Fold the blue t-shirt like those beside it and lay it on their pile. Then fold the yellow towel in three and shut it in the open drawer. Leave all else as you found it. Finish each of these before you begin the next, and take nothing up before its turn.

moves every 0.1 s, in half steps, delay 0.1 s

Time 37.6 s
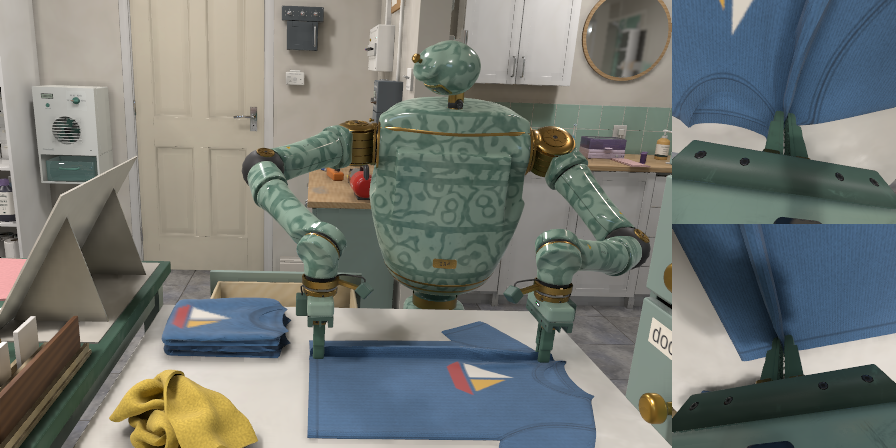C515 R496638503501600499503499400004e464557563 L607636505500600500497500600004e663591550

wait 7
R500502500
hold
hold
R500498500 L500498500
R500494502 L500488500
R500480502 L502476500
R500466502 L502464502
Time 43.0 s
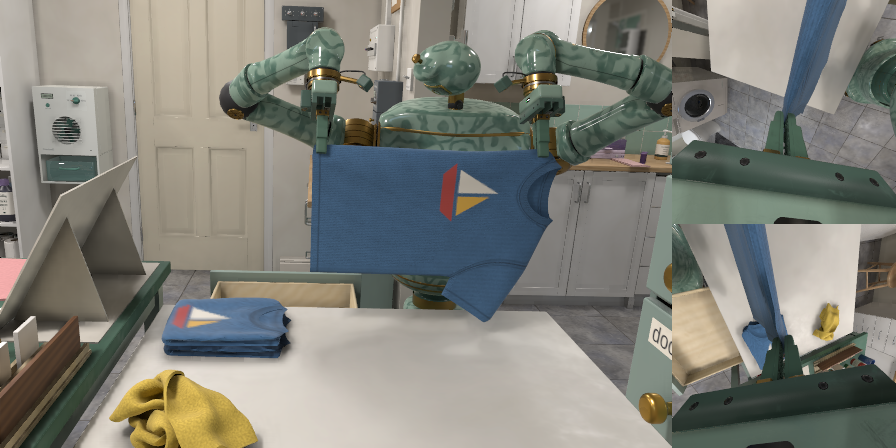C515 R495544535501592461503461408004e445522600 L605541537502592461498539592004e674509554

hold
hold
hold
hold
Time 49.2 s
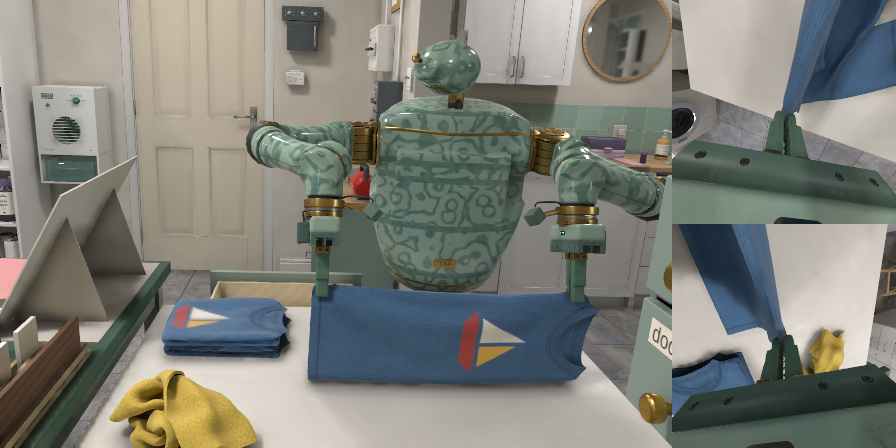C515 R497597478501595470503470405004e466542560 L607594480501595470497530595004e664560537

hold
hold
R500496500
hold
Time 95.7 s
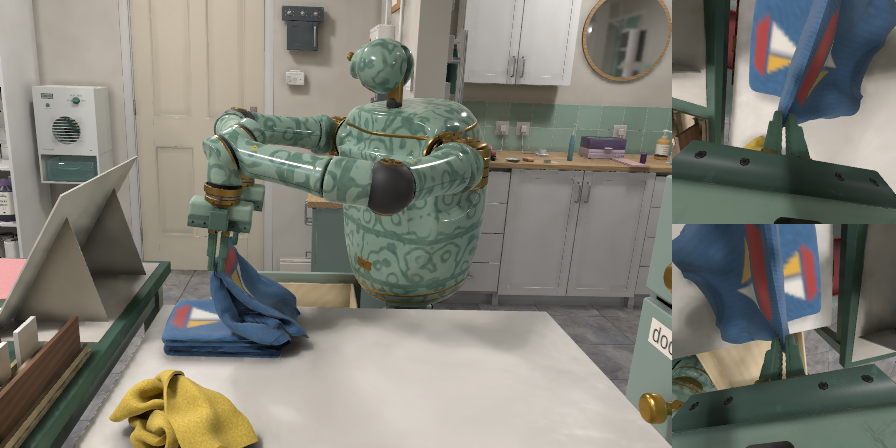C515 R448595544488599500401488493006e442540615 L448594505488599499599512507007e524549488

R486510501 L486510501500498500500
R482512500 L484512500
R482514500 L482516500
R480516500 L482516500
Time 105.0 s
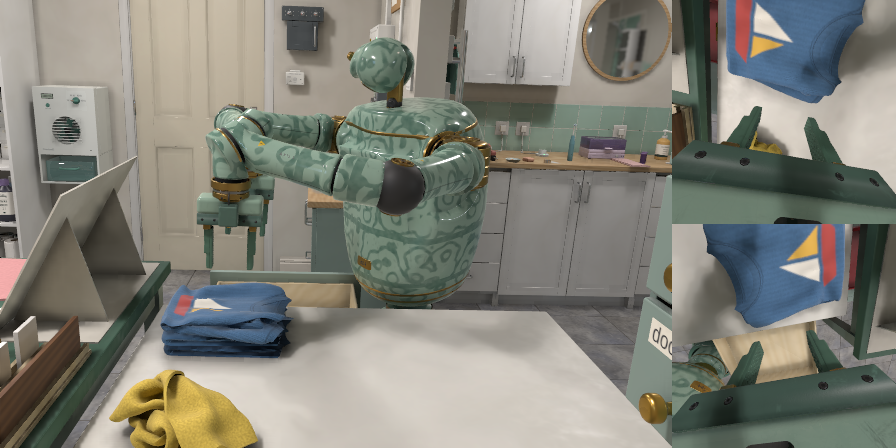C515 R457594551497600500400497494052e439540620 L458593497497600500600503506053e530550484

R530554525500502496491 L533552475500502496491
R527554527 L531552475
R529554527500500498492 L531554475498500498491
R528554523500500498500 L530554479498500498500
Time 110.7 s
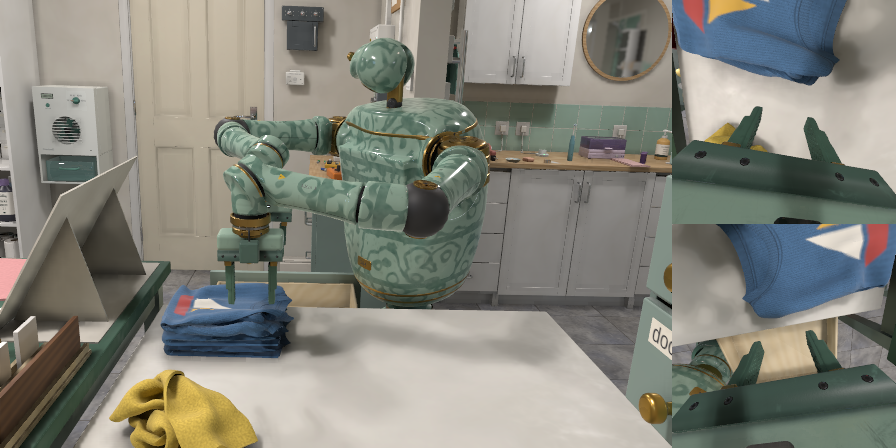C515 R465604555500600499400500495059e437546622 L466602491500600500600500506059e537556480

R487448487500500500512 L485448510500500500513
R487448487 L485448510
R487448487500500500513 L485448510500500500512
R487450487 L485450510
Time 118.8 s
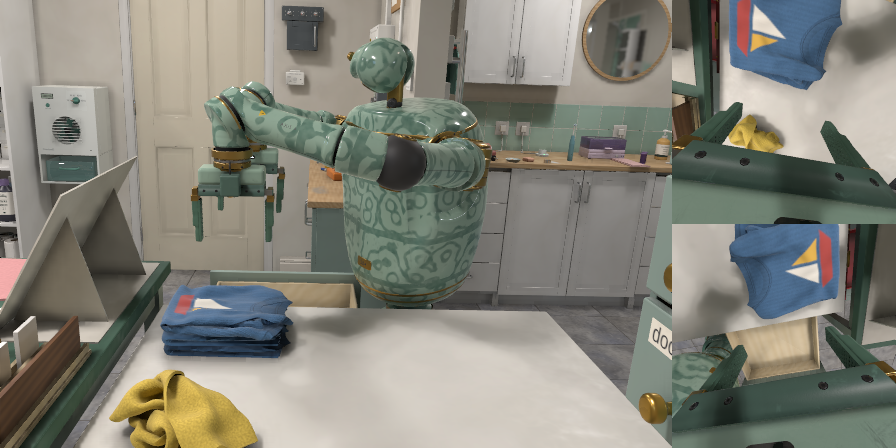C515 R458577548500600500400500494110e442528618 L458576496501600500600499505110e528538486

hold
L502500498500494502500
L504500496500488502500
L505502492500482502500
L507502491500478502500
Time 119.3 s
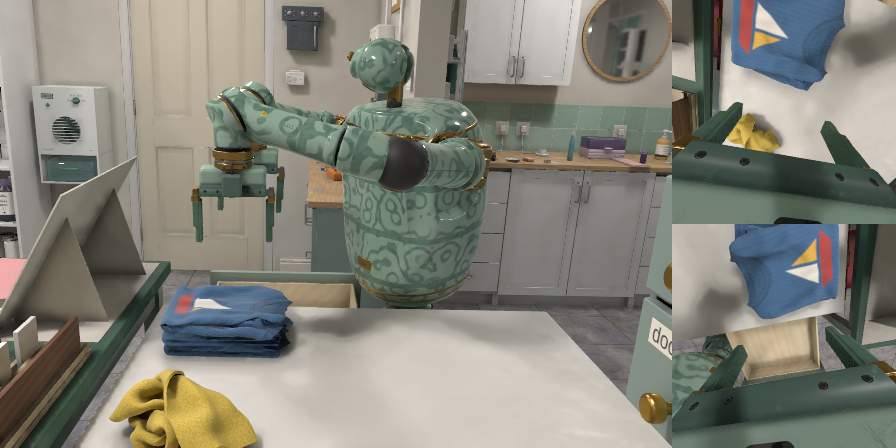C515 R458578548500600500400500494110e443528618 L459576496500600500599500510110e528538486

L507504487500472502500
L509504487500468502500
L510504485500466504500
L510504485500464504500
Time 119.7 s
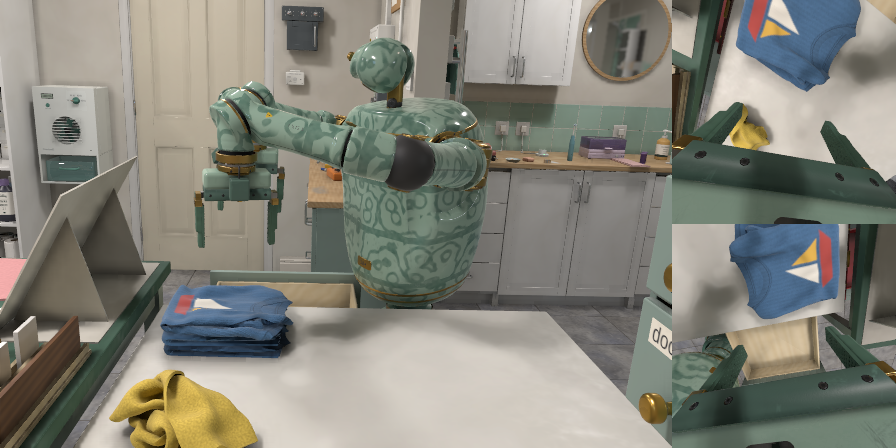C515 R458578548500600500400500494110e443528618 L460578493498600500595502531110e531538484

L510504485500466502500
L508504485500466502500
L507504487500466504500
L509504487498466504500
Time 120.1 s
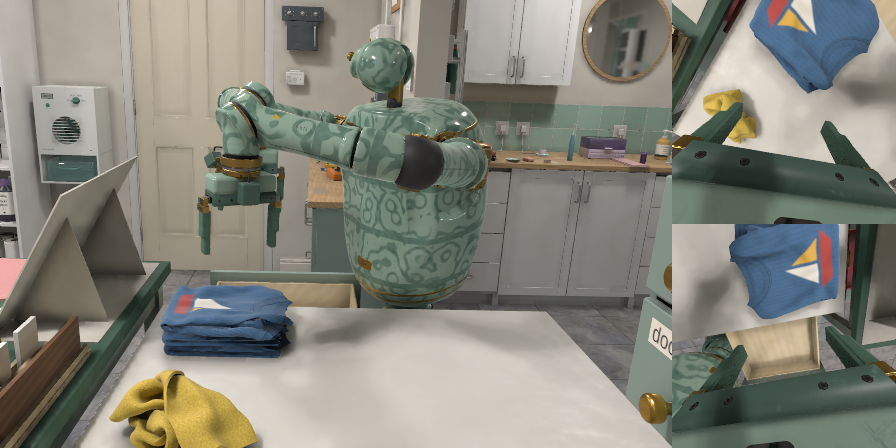C515 R458578548500600500400500494110e443528618 L462579489496600499584504554110e534537482

L510504485500466504500
L510504485500466502500
L510504485500466502500
L509504487500466502500
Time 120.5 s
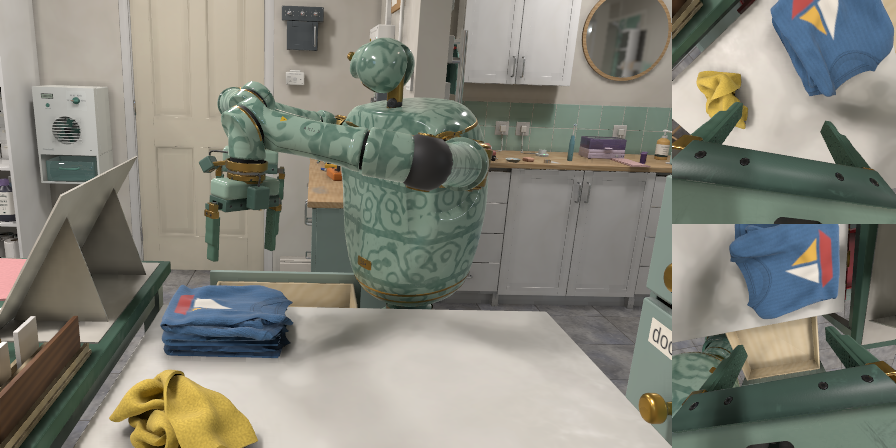C515 R458578548500600500400500494110e443528618 L464580486494600497568506573110e537537481

L507504487500466504500
L507506487500466504500
L505506486500466504500
L503506486500466502500
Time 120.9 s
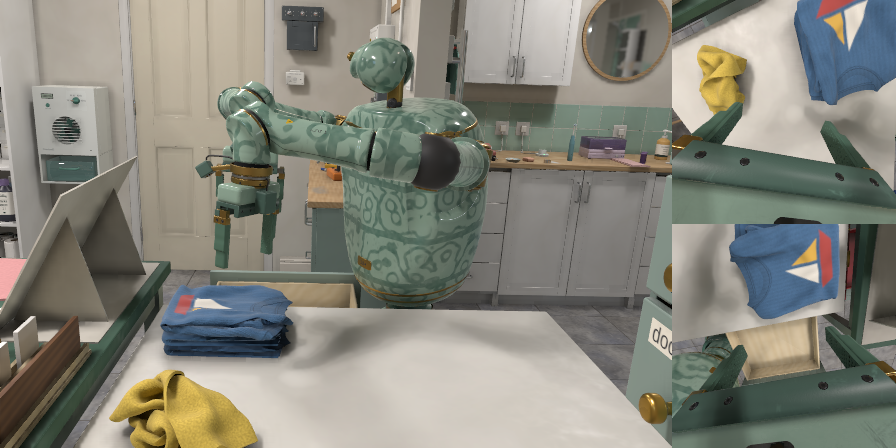C515 R458578548500600500400500494110e443528618 L465581483492600495547508588110e540536480

L503508488500466502500
L501508488500466504500
L501508488502466504500
L499510488502466504500
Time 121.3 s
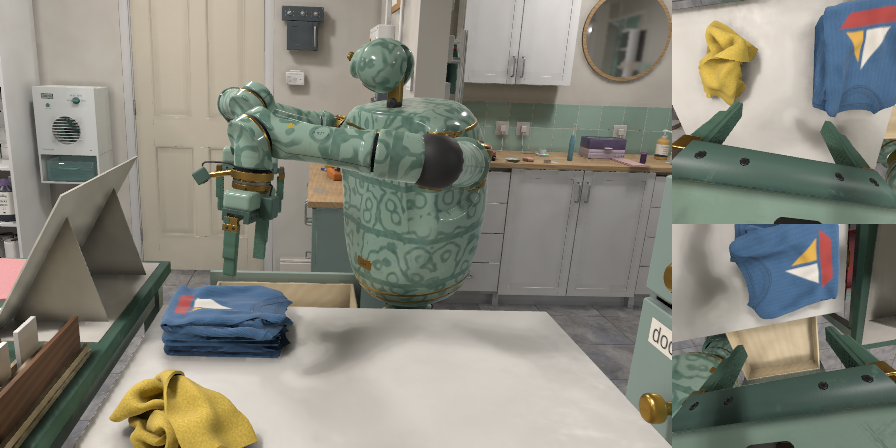C515 R458578548500600500400500494110e443528618 L465583480491599493523509597110e541536479

L497512488501466506500
L495512489501466506500
L497512490503466506500
L495512489501466506500
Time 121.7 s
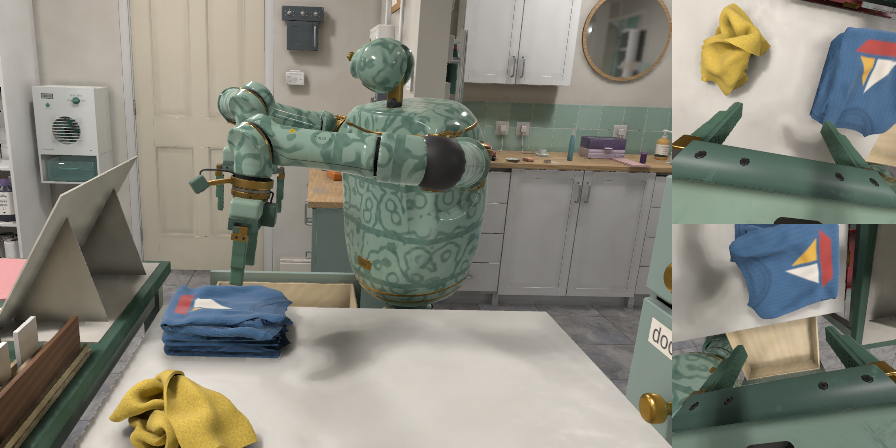C515 R458578548500600500400500494110e443528618 L464586478489599493498507600110e542537479

L493514489502466504500
L493514491502466504500
L493514491503466506500
L493514491503466506500
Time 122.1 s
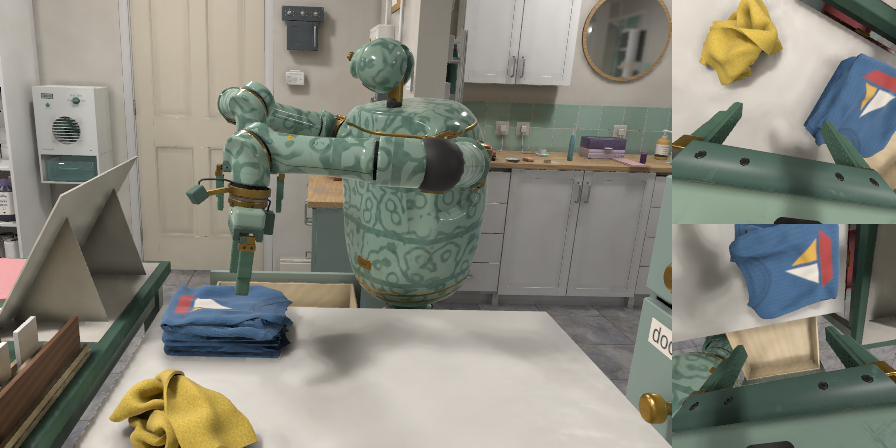C515 R458578548500600500400500494110e443528618 L463589476488599491473505596110e542537479

L493514489501466506500
L493514489501468506500
L493512491502466504500
L493512491502466504500
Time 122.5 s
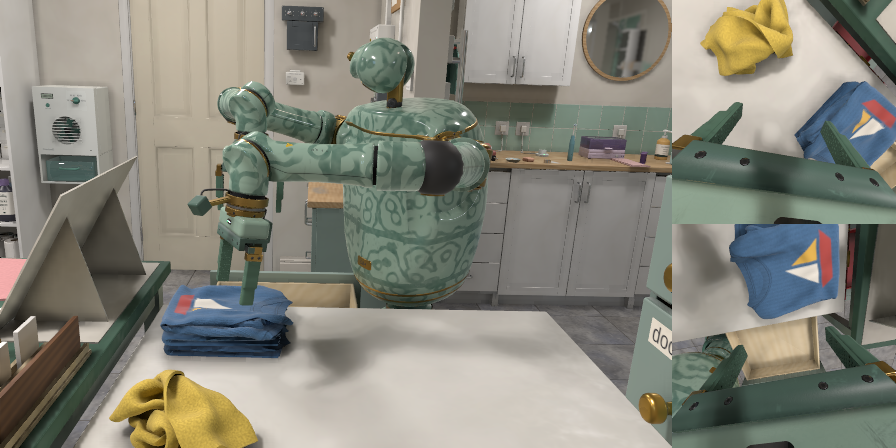C515 R458578548500600500400500494110e443528618 L461592473486598490450502587110e541538479

L493514491501466506500
L495514489503468506500
L495512489501470506500
L495510493502474504500
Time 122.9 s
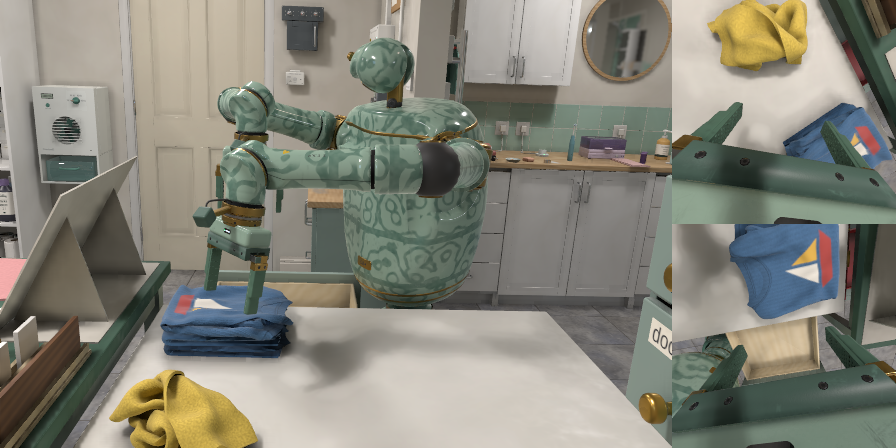C515 R458578548500600500400500494110e443528618 L460595471485598488431498572110e540539479

L496506496502480502500
L498504496500486502500
hold
hold
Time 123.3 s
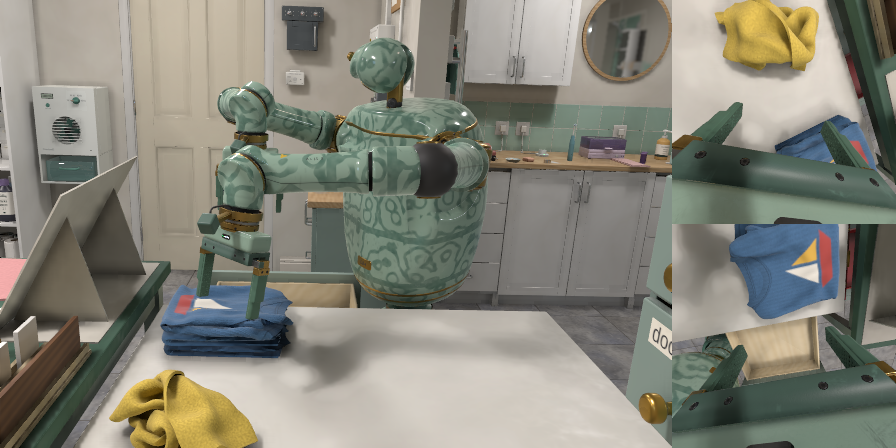C515 R458578548500600500400500494110e443528618 L459597470485598487422496562110e539540480

hold
L494506499498500502496
L488516495496502504488
L483526492493504505500
L477536490491504507489
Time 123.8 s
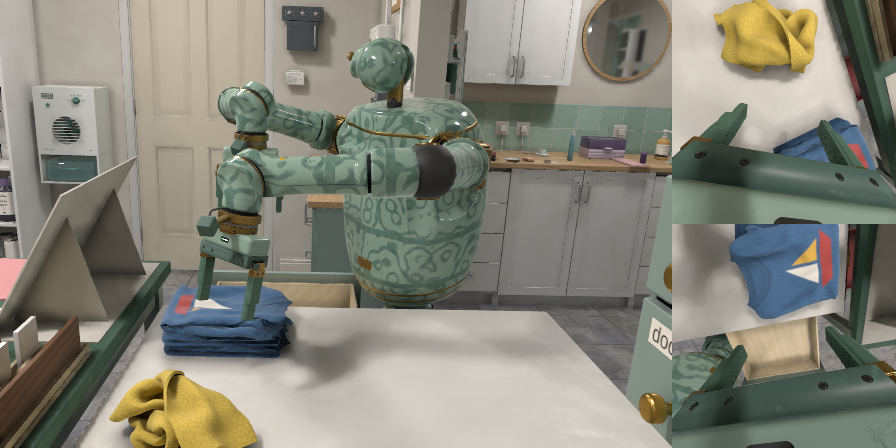C515 R458578548500600500400500494110e443528618 L458598469484598485422496562098e539541480

L471544487489506507500
L469550485487506509489
L468552483485506510500
L467550485485506510492
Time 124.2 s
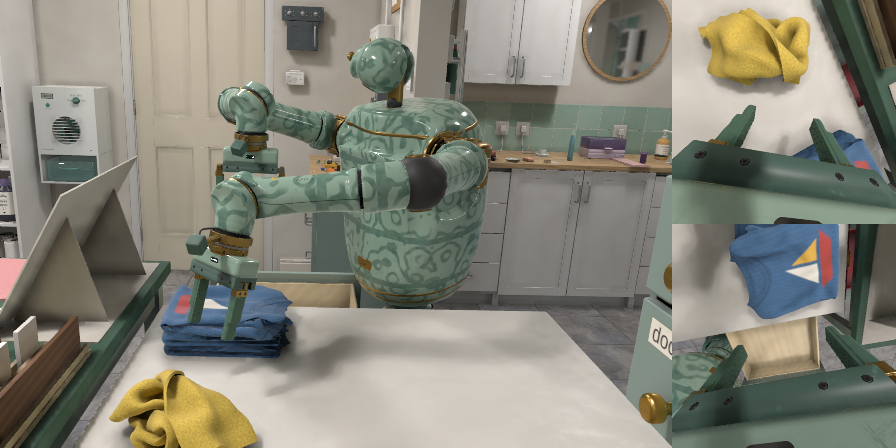C515 R458578548500600500400500494110e443528618 L452607466478595479424497565076e535546481

L469546487487506509500
L473540487489504507496
L479532490491504507500
L487522493493504505500
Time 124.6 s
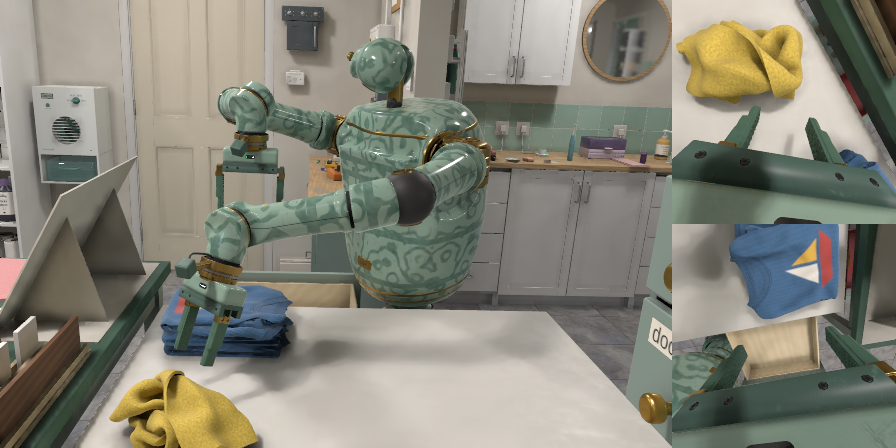C515 R458578548500600500400500494110e443528618 L445617463472592472427499568064e531553483

L492508497496502504500
L498502500
Le498492500
hold
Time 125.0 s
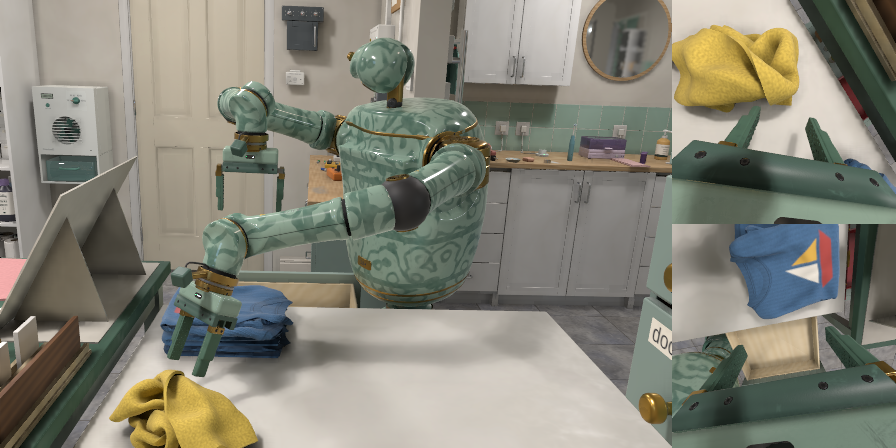C515 R458578548500600500400500494110e443528618 L443620462469590469428499569064e530554484

hold
L500502500
L498508498500500500496
L496516496
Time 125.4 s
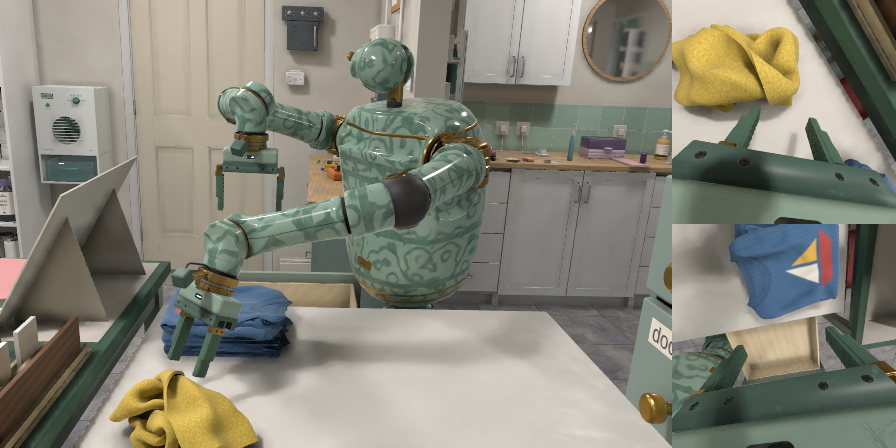C515 R458578548500600500400500494110e443528618 L443621462469590469428499569064e530554484

L495520493500500500497
L495526491
L493528491498500500497
L493526491
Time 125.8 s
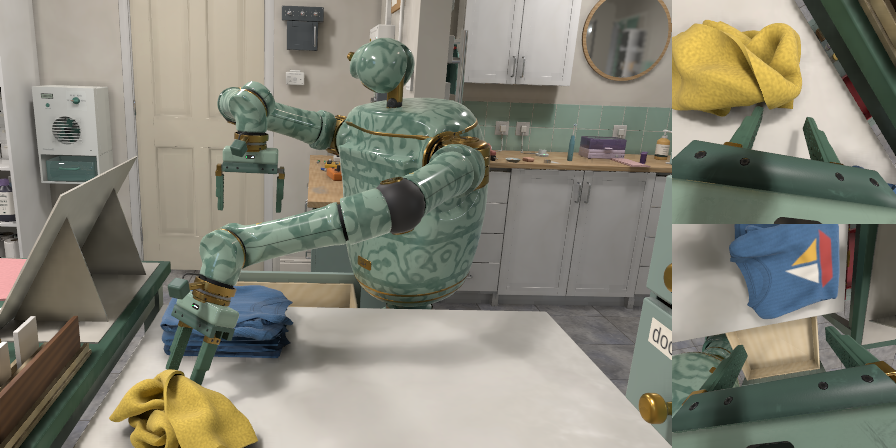C515 R458578548500600500400500494110e443528618 L442625460470590469428499569057e528557486

L495524493
L497516494
L498512496
hold
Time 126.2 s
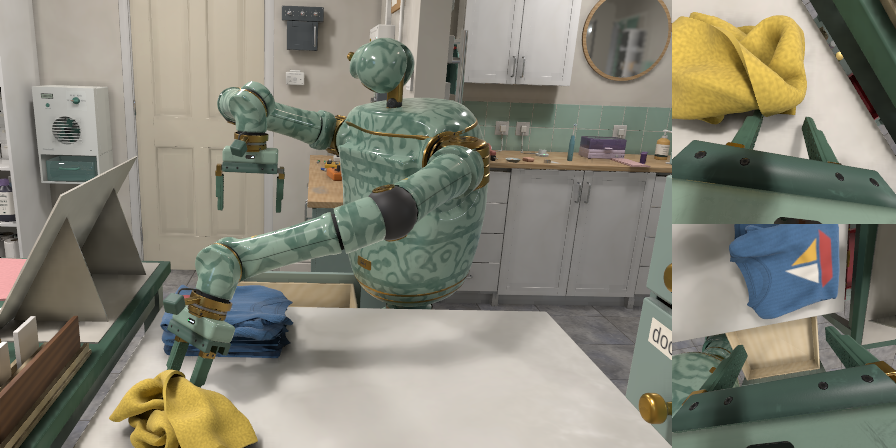C515 R458578548500600500400500494110e443528618 L441630458470590468428500569054e526560488

hold
hold
hold
L500500500
L500502500
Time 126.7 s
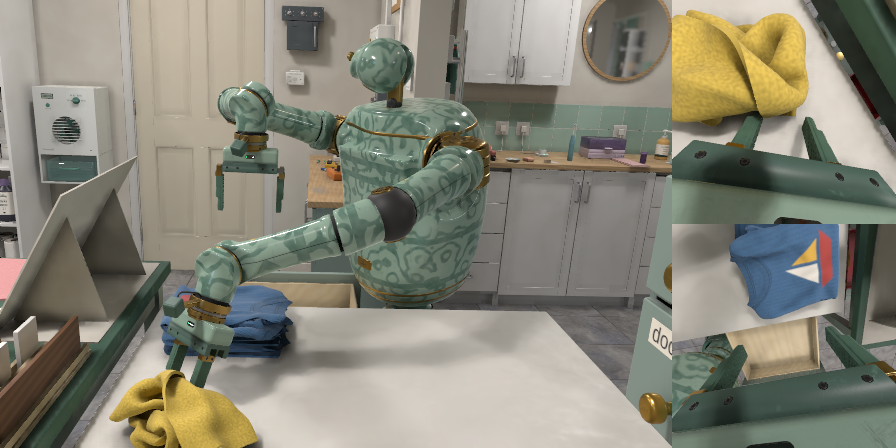C515 R458578548500600500400500494110e443528618 L441631458470590468428500569054e525561488

L500504500
L500504500
L500506500
L498508500
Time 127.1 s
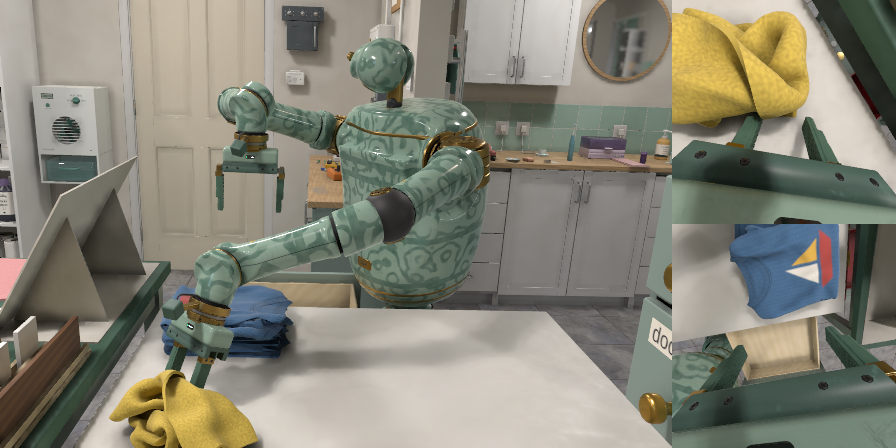C515 R458578548500600500400500494110e443528618 L440632458470590468428500569054e525561489

L498508498
L500508498
L500506500
L498506500
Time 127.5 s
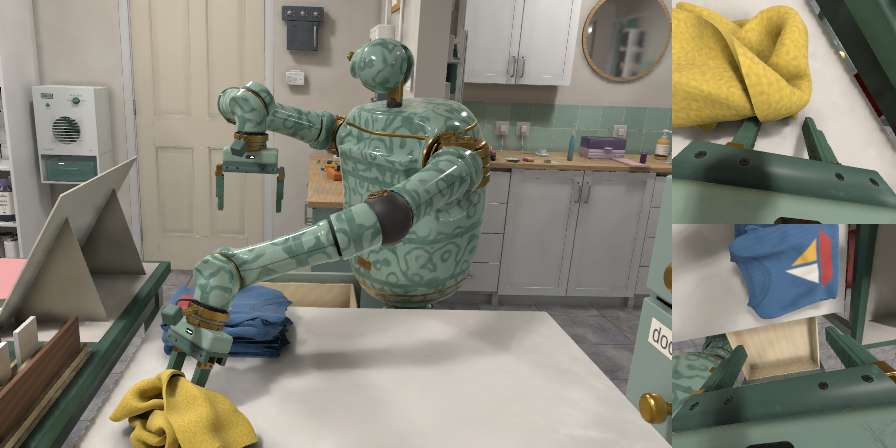C515 R458578548500600500400500494110e443528618 L440634458470590468428500569054e524563489

L498506500
L500506500
L502498500
hold
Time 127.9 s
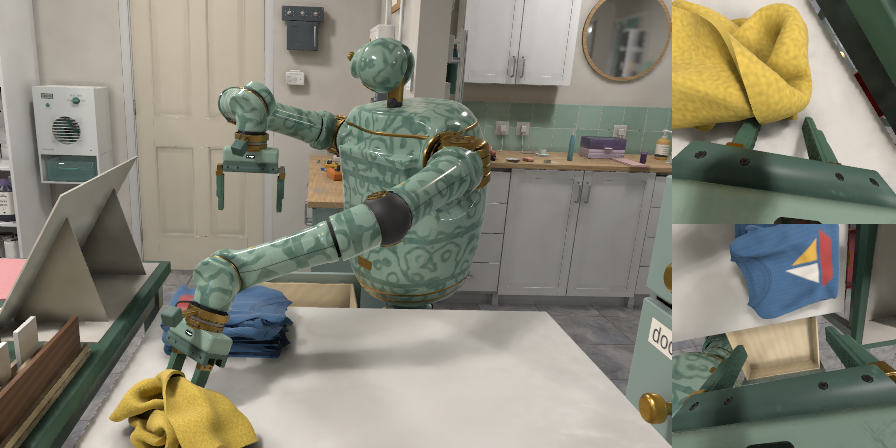C515 R458577548500600500400500494110e443528618 L440635458469590468428500569054e524563490

hold
hold
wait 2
L500500500500500500486
hold
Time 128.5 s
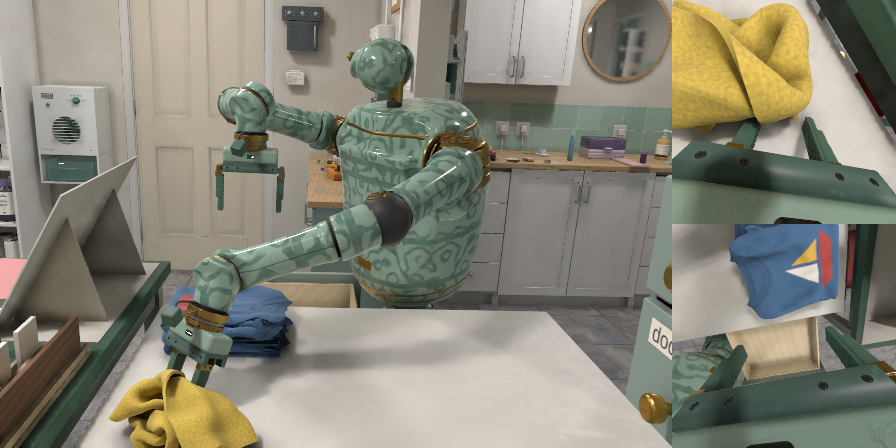C515 R458578548500600500400500494110e443528618 L440635457470590468428500569054e524563490

hold
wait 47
L500498502500500500490
L500498502500500500490
L502498500500500500490
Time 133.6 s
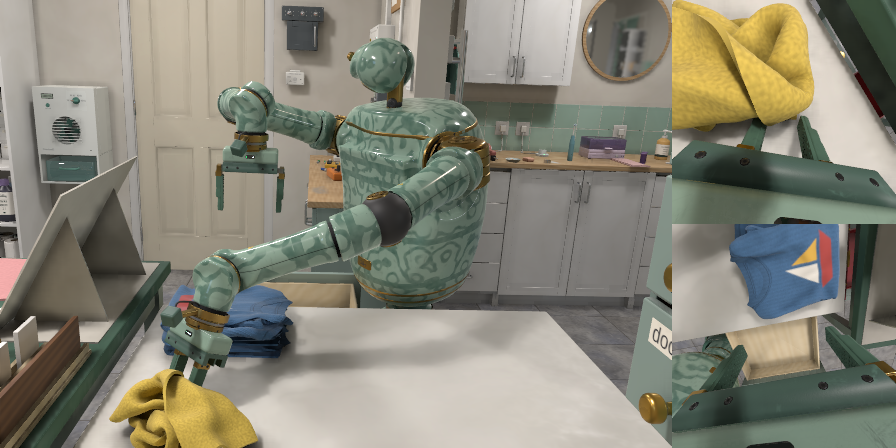C515 R458578548500600500400500494110e443528618 L440635457470590469428500569036e524563490

L502498500
hold
hold
L500500500500500500490
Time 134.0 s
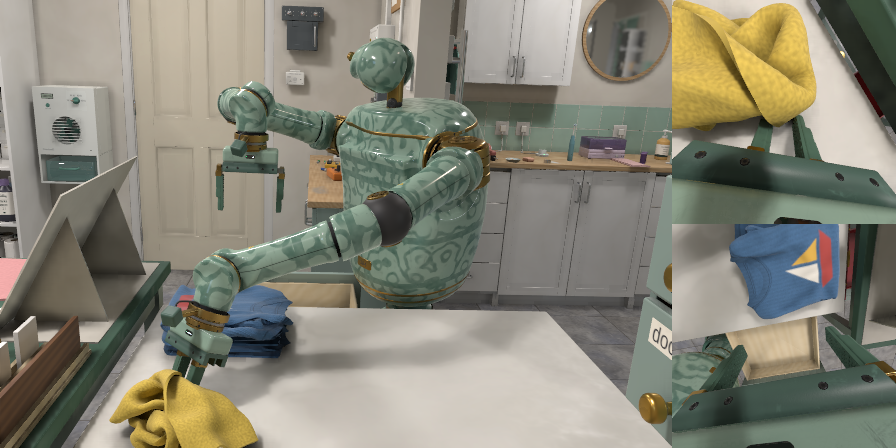C515 R458578548500600500400500494110e443528618 L440635458470590469428500569026e524563490

L500500500500500500490
L500500500500500500497
hold
hold
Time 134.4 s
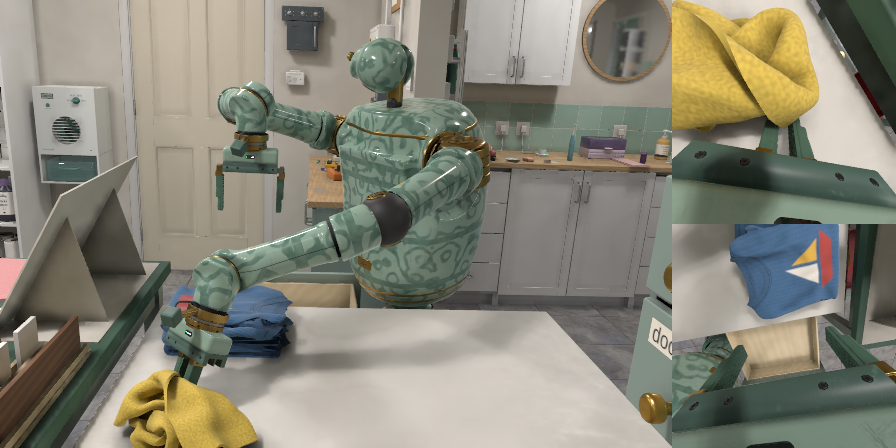C515 R458578548500600500400500494110e443528618 L440635457470590469428500569014e524563490

hold
L502498502500500500493
L502498502500500500493
L502500500500500500495
L500500500500500500495
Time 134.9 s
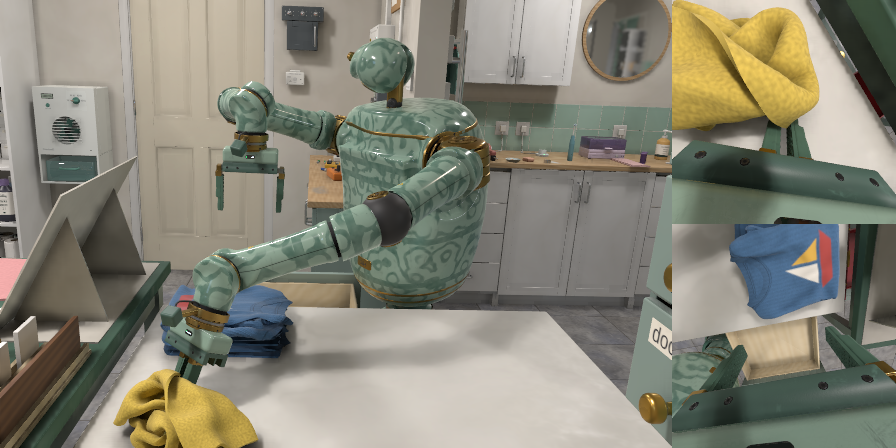C515 R458578548500600500400500494110e443528618 L440634458470590469428500569003e524563490

hold
hold
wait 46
R502498502 L502490500
R502496504498500500500 L504478502
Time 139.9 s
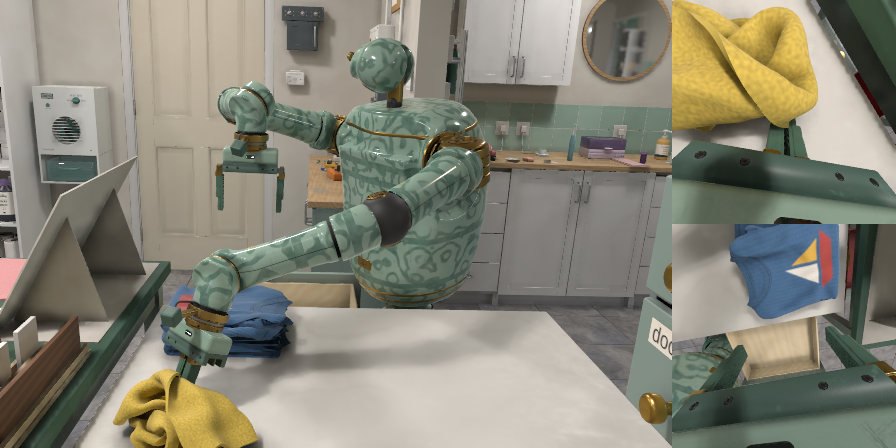C515 R458578548500600500400500494110e443528618 L440635458470590469428500569003e524563490

R501494508496498500500 L506464503
R501492510494498499500 L508456503
R501492512494498499500 L512446503
R501492512494496499500 L512438503
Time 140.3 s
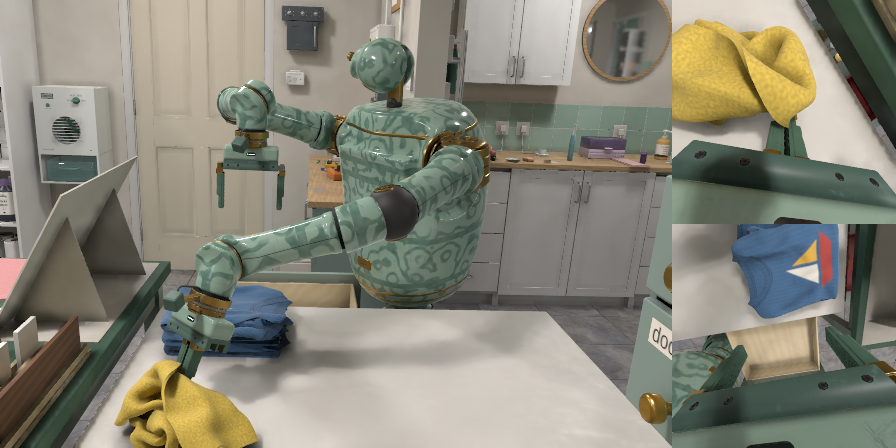C515 R458576550500600497400500494110e441528620 L441627458470590468428500569003e526560487

R503490514494496499500 L512436503
R503490514494498497500 L512436503
R503490514494498497500 L516438506
R501490514494498499500 L519438506e522462486
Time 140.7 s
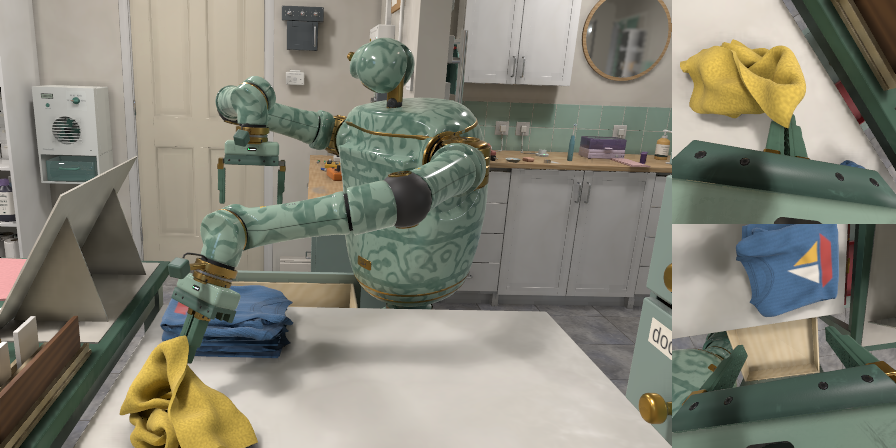C515 R458575552501600493400501491110e439528624 L444614459469590468428500569003e531553484

R501490514492496499500 L523440506500502498500e526460487
R503490514492496499500 L525440509498506498500
R503490514492496497500 L529444507498506498500
R503490512492498499500 L529444507498506500500
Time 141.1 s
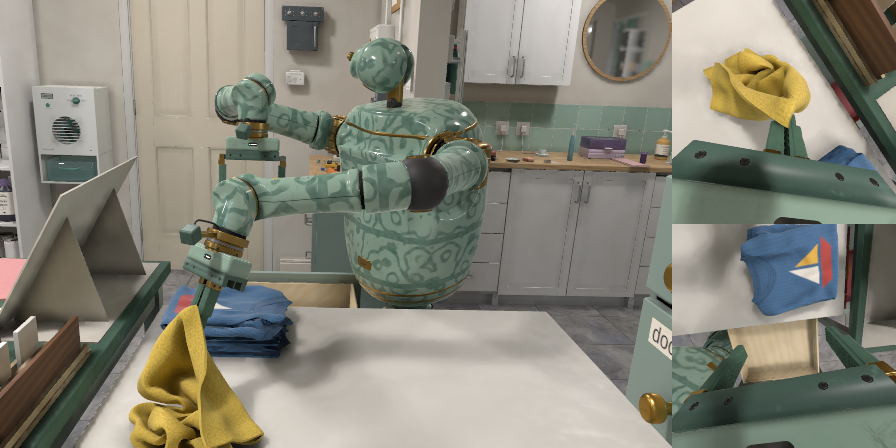C515 R458573555502599487401500489110e437529629 L448601460469590468430501571003e536546481

R503490512494498499500 L531444509496506500500
R503490514494496499500 L531442509496508500500
R501490514494496497500 L531442507498508498500
R501492514494496497500 L531444507498506498500
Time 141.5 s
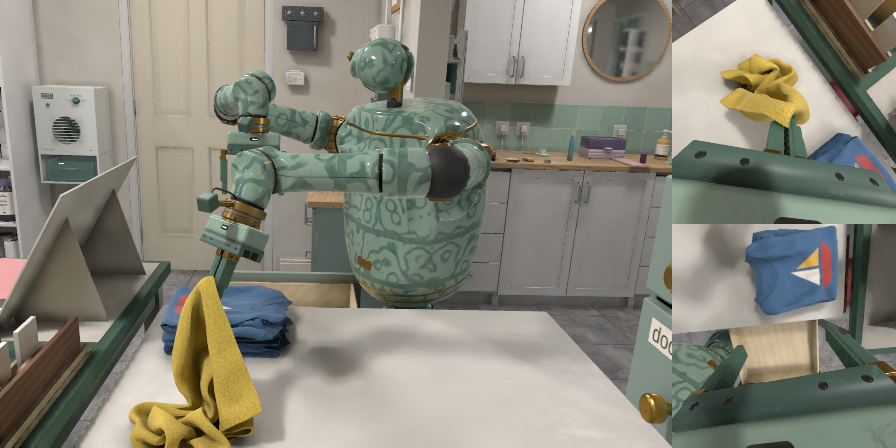C515 R458570558503598482401501486110e435530635 L456588462468589468434503575003e546539477

R503492514494498499500 L531444509498506500500
R503490514492498499500 L531444509496506500500
R503488514492496499500 L531442509496506498500
R501490514494496497500 L531442509498508498500
